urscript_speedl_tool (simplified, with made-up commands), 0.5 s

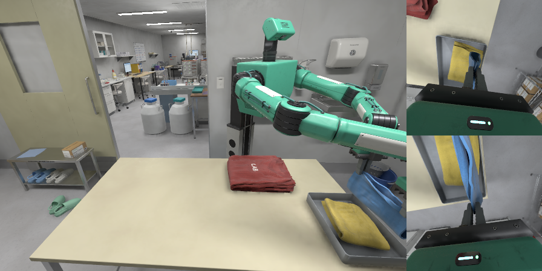R 613 476 417, 0 100 0, 100 0 -7, 7. L 629 472 625, -1 100 0, 100 1 -8, 6. Base. Camera 679, -2 42 91, 100 4 0

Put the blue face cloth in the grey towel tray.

right: speedl(in_tool([0.014, 0.021, 0.028, 0.00, 0.00, 0.02]), a=5)
right: rq_move(240)
left: speedl(in_tool([0.012, 0.022, 0.028, -0.01, -0.01, 0.02]), a=5)
left: rq_move(239)
set_base([0.000, 0.000, 0.000])
